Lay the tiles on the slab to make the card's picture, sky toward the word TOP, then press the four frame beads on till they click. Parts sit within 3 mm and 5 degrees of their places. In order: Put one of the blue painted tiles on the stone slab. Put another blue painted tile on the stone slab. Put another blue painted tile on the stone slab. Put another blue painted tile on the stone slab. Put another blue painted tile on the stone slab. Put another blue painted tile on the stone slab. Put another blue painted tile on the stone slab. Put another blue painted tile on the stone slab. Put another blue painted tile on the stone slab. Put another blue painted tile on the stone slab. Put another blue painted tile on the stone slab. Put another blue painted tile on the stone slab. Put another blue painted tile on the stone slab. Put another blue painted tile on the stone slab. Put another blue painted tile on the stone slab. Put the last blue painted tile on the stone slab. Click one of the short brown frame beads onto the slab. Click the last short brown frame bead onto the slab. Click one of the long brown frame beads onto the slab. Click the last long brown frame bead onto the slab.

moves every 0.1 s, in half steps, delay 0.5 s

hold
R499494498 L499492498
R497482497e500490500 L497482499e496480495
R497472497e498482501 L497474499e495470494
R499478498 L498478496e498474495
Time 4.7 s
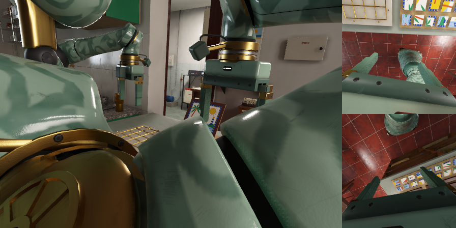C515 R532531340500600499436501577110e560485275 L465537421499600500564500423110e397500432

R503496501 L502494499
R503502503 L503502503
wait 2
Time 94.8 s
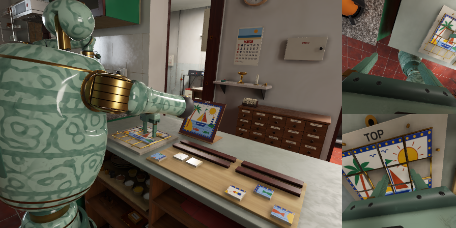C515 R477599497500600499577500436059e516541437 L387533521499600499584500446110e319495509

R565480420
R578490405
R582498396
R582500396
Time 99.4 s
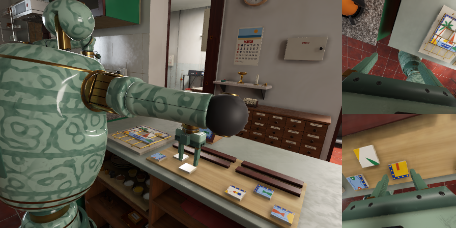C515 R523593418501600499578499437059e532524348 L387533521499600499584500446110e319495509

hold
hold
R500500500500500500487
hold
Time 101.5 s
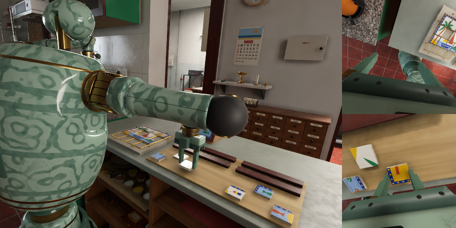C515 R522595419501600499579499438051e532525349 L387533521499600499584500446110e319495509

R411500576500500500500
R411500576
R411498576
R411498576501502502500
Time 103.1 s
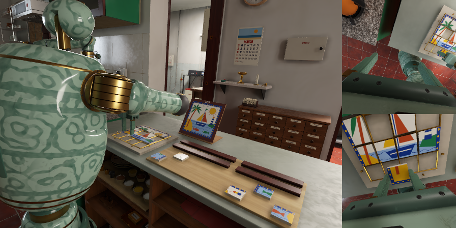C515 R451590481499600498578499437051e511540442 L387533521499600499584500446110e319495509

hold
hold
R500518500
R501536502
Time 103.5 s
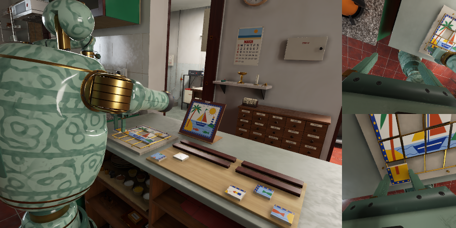C515 R436592493499600499577500436051e496540452 L387533521499600499584500446110e319495509

R501532502502500499500
R500520500502500499510e502502499
R499508498500500500508e503494501
hold
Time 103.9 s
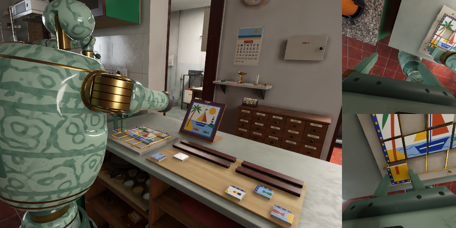C515 R436592494499600499577500436051e495540452 L387533521499600499584500446110e319495509

hold
hold
hold
R501484497
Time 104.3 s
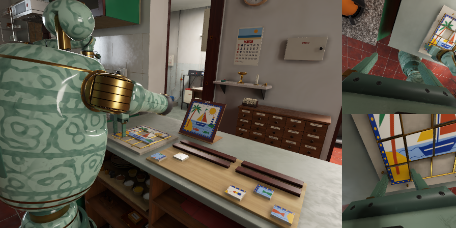C515 R436599494499600500577500436060e495543451 L387533521499600499584500446110e319495509

R504470494500498500500
R524466476500484500500
R547468454500464500500
R569480433500448500500
R582492421499438498500
R584498415497434499500
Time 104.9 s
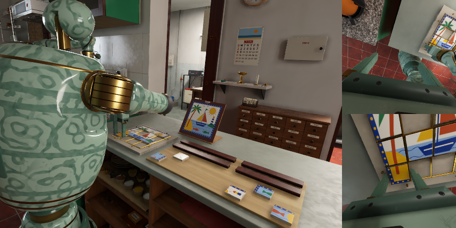C515 R436597494499600499577500436059e495542452 L387533521499600499584500446110e319495509

R584500415497432499500
R586500414498432501500
R586500414498434501500
R587498416497434499500
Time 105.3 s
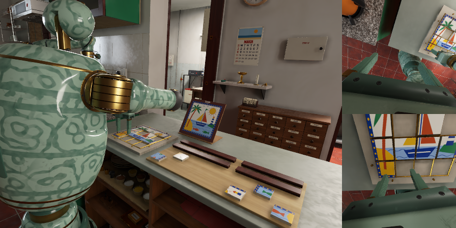C515 R446591485499600500590501457059e507536446 L387533521499600499584500446110e319495509

R585500417499432498500
R582502419500432500500
R577504423498436501500
R559508438497448499500
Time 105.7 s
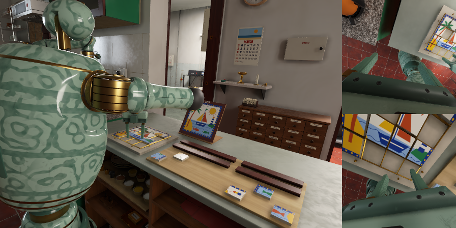C515 R464591467500600500600500506059e526530428 L387533521500600499584500446110e319495509

R542510457499460498500
R523508478499478498500
hold
hold
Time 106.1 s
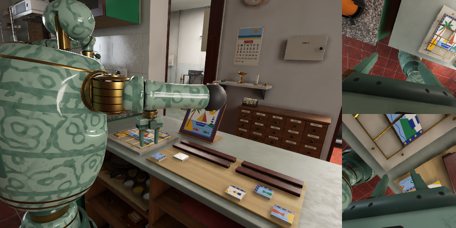C515 R483591449500600501584500555059e538524403 L387533521499600499584500446110e319495509

hold
R500518500
R500536500
R500532500
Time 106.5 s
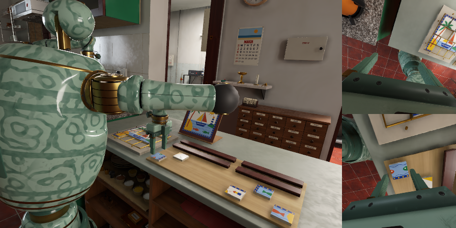C515 R493593439500600500564500577059e540522387 L387533521499600499584500446110e319495509

R500518500
hold
hold
R497500499500500500487
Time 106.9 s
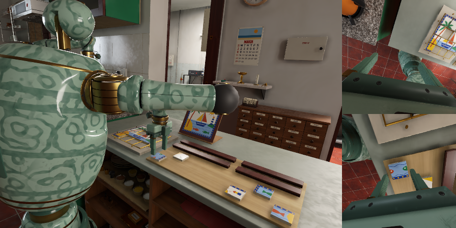C515 R493595439500600499564500577059e540523387 L387533521499600499584500446110e319495509

hold
hold
hold
hold
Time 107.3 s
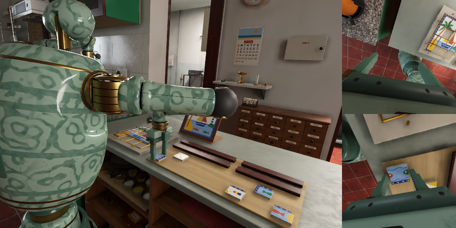C515 R493600439500600499564500577059e540526388 L387533521499600499584500446110e319495509

R500498500500500500493
R500498500500500500504
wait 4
R500486500
R496470502500504500500
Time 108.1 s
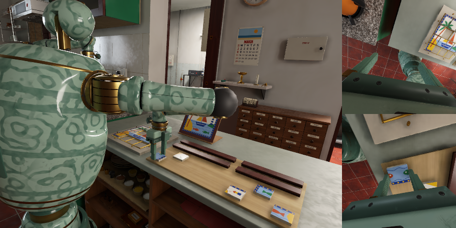C515 R493600439500600499564500577051e540526388 L387533521499600499584500446110e319495509

R480458518500526500500
R461454540500552500500
R442468562500576500500
R428486577500592500500
R419496583500598500500
R417500584503598501500
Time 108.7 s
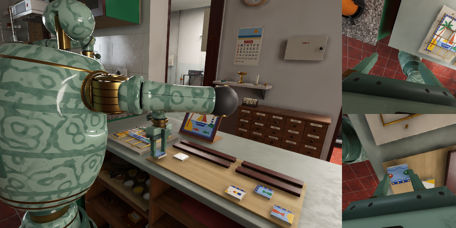C515 R492595440500600499567500574051e540524388 L387533521499600499584500446110e319495509

R421502582503598501500
R427504575502594499500
R443508559502578499500
R462510542503558501500
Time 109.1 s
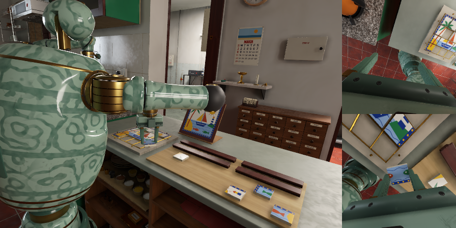C515 R479590454500600499597500523051e536526407 L387533521499600499584500446110e319495509

R481506522503532501500
hold
hold
hold
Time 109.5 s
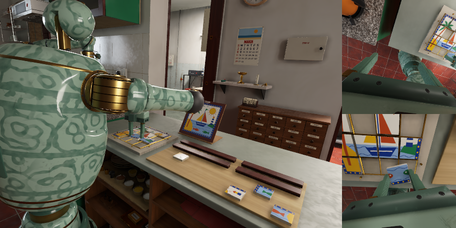C515 R462590472500600499588500453051e524534430 L387533521499600499584500446110e319495509

R502520499
R502538499
R500534500
R500518500500500500510
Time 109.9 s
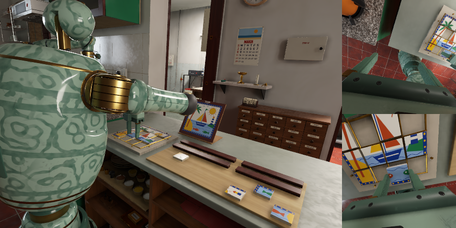C515 R458592476499600500577500436051e518538436 L387533521499600499584500446110e319495509

R500506500500500500508
hold
R499500498
hold
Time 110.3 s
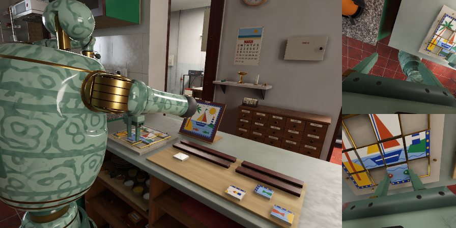C515 R458597476499600499577500436051e518540435 L387533521499600499584500446110e319495509

hold
R499484498
R505470496502504499500
R531466481502522499500
R560468464500542500500
R585480450500560500500
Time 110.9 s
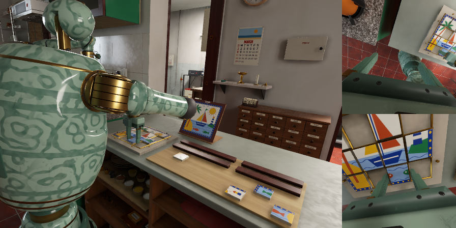C515 R458598476499600499577500436059e518541435 L387533521499600499584500446110e319495509

R600492444500572500500
R604498439498578501500
R605500437498580501500
R606500438499580498500
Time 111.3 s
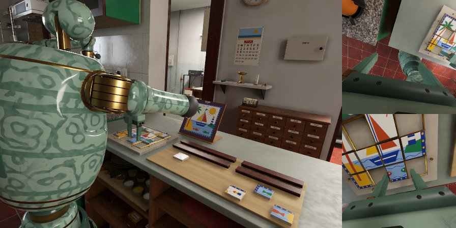C515 R461593474500600500572500431059e521539432 L387533521499600499584500446110e319495509

R607500440499580498500
R603502442500578500500
R596506445498576501500
R576508454498562501500
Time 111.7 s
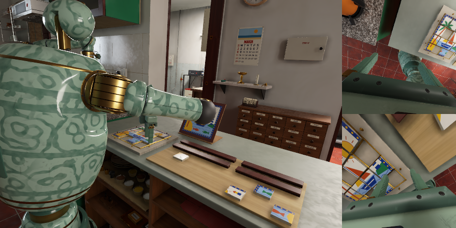C515 R482591462499600500528501404059e533539411 L387533521499600499584500446110e319495509

R552510470499546498500
R526508486499524498500
hold
R500500500500500500500
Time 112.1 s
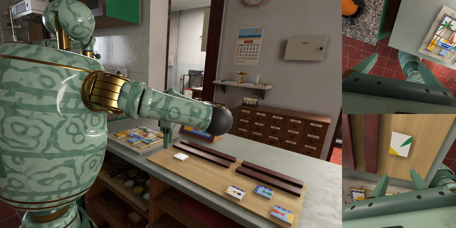C515 R505591449500600500468500405059e539539385 L387533521499600499584500446110e319495509

hold
R499502498
R499518498
R500532500
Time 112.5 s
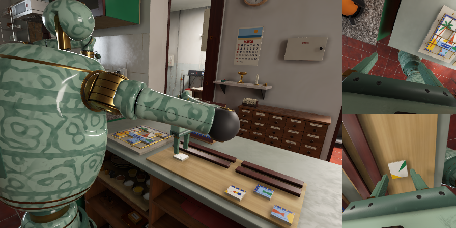C515 R518593442500600499437500423059e538537373 L387533521499600499584500446110e319495509

R500528500
R500518500
hold
hold
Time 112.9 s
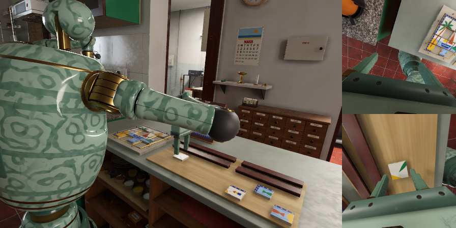C515 R518594442500600499437500423059e538537373 L387533521499600499584500446110e319495509

R500500500500500500487
hold
hold
hold
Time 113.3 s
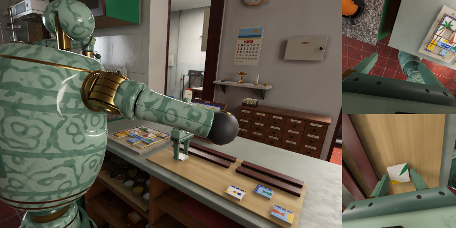C515 R518600442500600499437499422059e538540373 L387533521499600499584500446110e319495509

R499500498500500500493
R499500498500500500504
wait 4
R500484500
R498470501500498500500
R488460512499476498500
R476458529499452498500
R462470546500432500500
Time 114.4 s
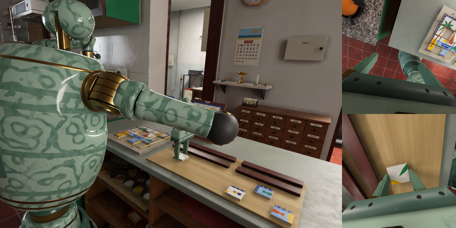C515 R518600442500600499437500422051e538540373 L387533521499600499584500446110e319495509

R452482559500418500500
R449490565502412499500
R447496566502410499500
R446498564502410499500
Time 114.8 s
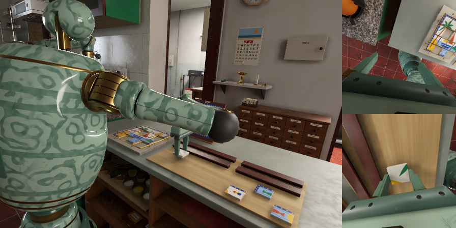C515 R517594443501600499443500418051e538538375 L387533521499600499584500446110e319495509

R446498564500410500500
R447498566501412502500
R445498567503412501500
R446498564502410499500
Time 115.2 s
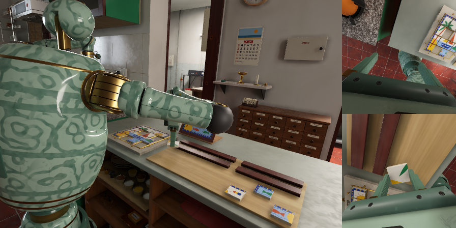C515 R507590455501600499498499400051e539537391 L387533521499600499584500446110e319495509

R446498564502410499500
R447498566500412500500
R447498566500412500500
R446498564501410502500
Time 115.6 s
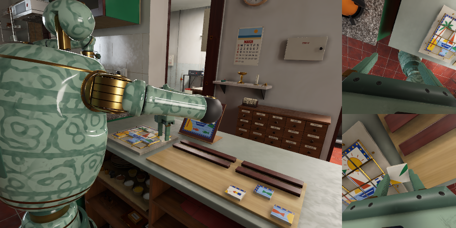C515 R495590470500600500562500422051e535535410 L387533521499600499584500446110e319495509

R448498564501412502500
R449500563502412499500
R452504559502414499500
R462508546500428500500
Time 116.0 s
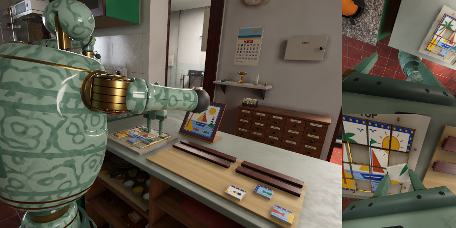C515 R483590485500600500598500479051e526531427 L387533521499600499584500446110e319495509

R475510531500448500500
R488504517503472501500
hold
hold
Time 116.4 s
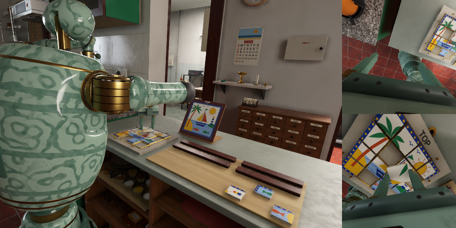C515 R473590497500600499593501537051e514526441 L387533521499600499584500446110e319495509

hold
R499518498
R499534498
R500530500
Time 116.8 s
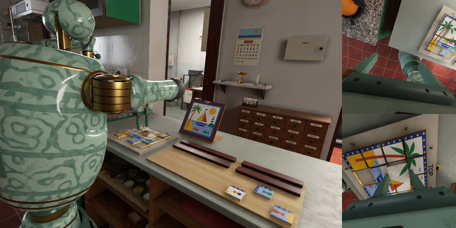C515 R466592507500600499564501577051e506525448 L387533521499600499584500446110e319495509

R500516500500500500510
R499506498500500500508
hold
hold
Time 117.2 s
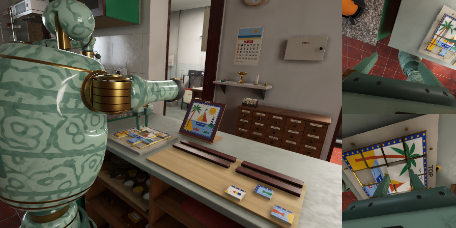C515 R465593507500600500564500577051e506526448 L387533521499600499584500446110e319495509

hold
hold
R502486499
R504472494
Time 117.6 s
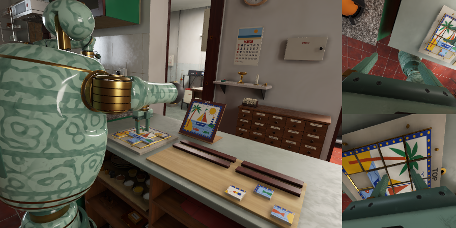C515 R465598507500600499564501577059e506529448 L387533521499600499584500446110e319495509

R521466469
R543470441
R562482419498500501500
R572494403
R578500396e579500402
R578500396
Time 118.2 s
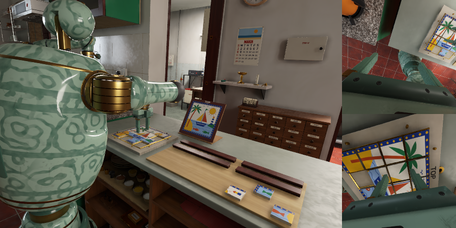C515 R466595506500600500564501577059e507527448 L387533521499600499584500446110e319495509

R576500397
R576500397
R578500396
R580500395
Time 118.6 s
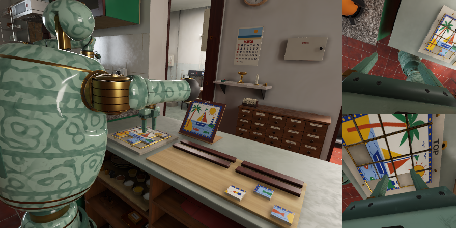C515 R478591490500600500564500577059e522524433 L387533521499600499584500446110e319495509

R578500396
R577502399
R577502399
R577500399
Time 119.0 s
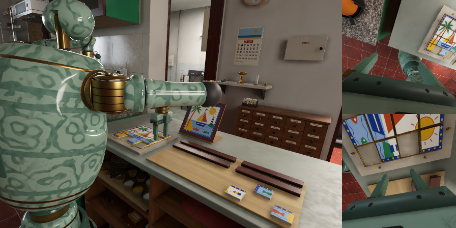C515 R495591468500600500564500577059e536523409 L387533521499600499584500446110e319495509

R577500399
R579500398
R578500396
R577502399
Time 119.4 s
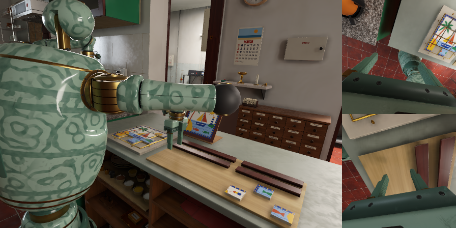C515 R512591445500600500564500577059e540522380 L387533521499600499584500446110e319495509

R579502398e449510418
R579500398e452510429
R577502399499498498500e455508444
R571504406e464502459
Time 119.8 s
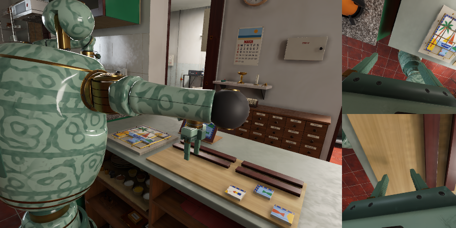C515 R529591423500600499563501577059e534523353 L387533521499600499584500446110e319495509

R556508426e474500472
R540510449e487500486
R522506472
hold
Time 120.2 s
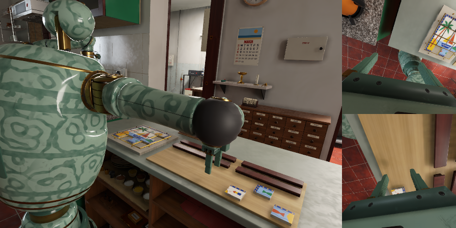C515 R546591401500600499564501577059e523525334 L387533521499600499584500446110e319495509

hold
R500500500
hold
hold
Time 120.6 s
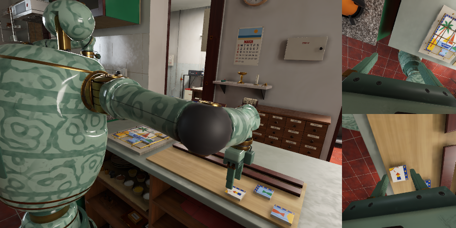C515 R558592385500600499563501578059e517526328 L387533521499600499584500446110e319495509

R499518498
R500534496
R501530497
R500518500
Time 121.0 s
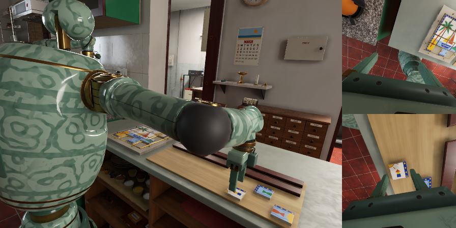C515 R559593384500600498563501578059e517525328 L387533521499600499584500446110e319495509

R500508500
hold
hold
R499498498500500500487
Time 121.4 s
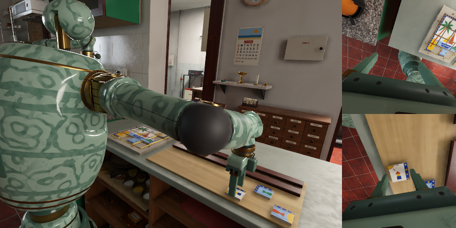C515 R559597383500600498563502578059e517526328 L387533521499600499584500446110e319495509

hold
hold
hold
R500500500500500500493
R500500500500500500504
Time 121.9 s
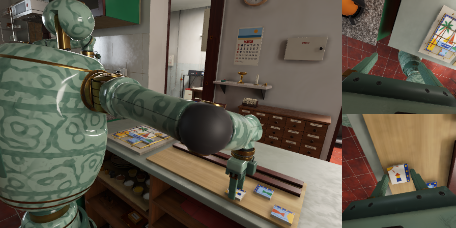C515 R560599383500600498563501578059e518526328 L387533521499600499584500446110e319495509

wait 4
R498484501
R495468504500502500500
R480460524500512500500
R462458552500524500500e512504512
R444470580501534502500e527506530
R432486597501542502500e541500547
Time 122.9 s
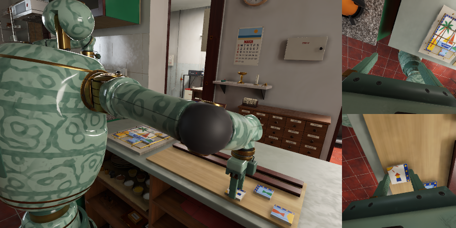C515 R560599383500600498563502578051e518526328 L387533521499600499584500446110e319495509

R427494604501544502500e546494562
R427498604501544502500
R427498604501544502500
R426500607501544502500
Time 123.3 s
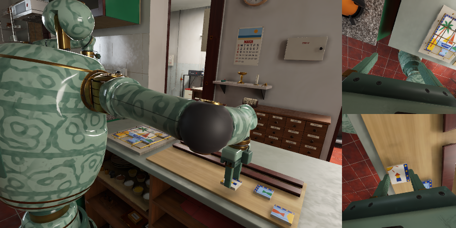C515 R555591389501600498570501571051e519525329 L387533521499600499584500446110e319495509

R426500607500546500500
R426498607500546500500e537484619
R426498607503544501500
R426498607503544501500
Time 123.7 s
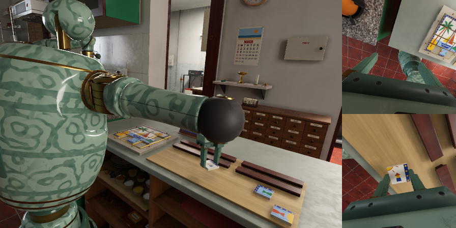C515 R540590412500600498589501545051e529524342 L387533521499600499584500446110e319495509

R426500607500546500500
R426498608500546500500
R426498608502544499500
R426498607503544501500
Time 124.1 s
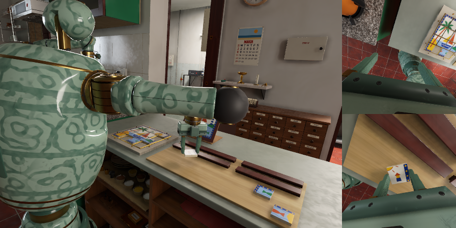C515 R524590435500600498599500512051e539521367 L387533521499600499584500446110e319495509

R428502603503544501500
R435504598502542499500
R447508577502536499500
R461510555502528499500
